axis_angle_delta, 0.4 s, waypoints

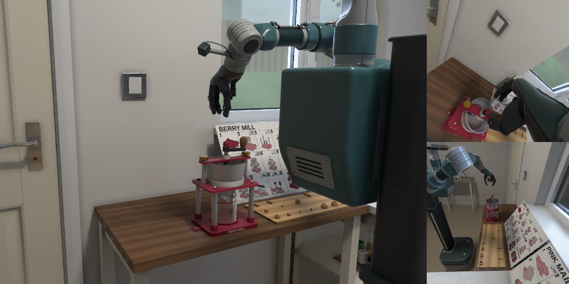R 469 28 352, 5 -6 -100, 100 -8 5, 42, tips 15 18 124, 24 75 125, 6 75 125, -10 40 66, -21 39 59. Base. Camera -409 549 445, 86 -49 -18, -49 -87 2

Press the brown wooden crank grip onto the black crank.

position: -0.7 2.5 0.2; rotation: 0.98 0.19 0.10 0.2; gripper: 4.3; thumb: -0.1 0.0 0.0; index: 0.0 0.0 0.0; middle: 0.0 0.0 0.0; ring: 0.0 0.0 0.0; little: 0.0 0.0 0.0
base: 0.0 0.1 0.0
